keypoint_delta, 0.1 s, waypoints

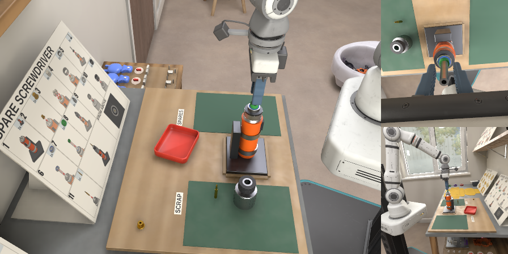R 148 510 632, 0 100 0, 7 0 100, 28. Camera 734, 1 70 72, 100 -1 0

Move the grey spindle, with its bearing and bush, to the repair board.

R500504500500499499500499499
